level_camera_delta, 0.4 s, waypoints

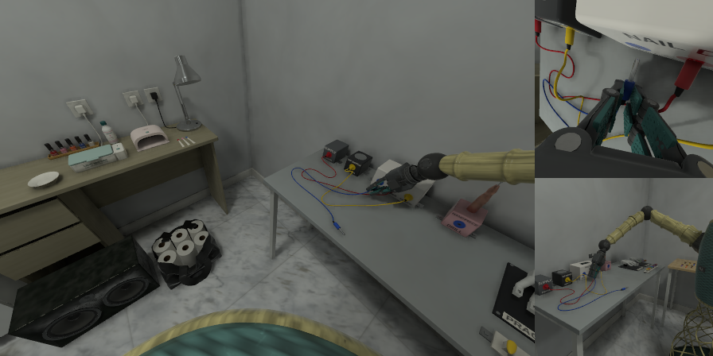R 454 557 580, -33 84 43, 52 54 -66, 12. Base. Camera 604, 0 65 76, 100 0 0

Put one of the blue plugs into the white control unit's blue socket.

R504498508500500500488 B500500500
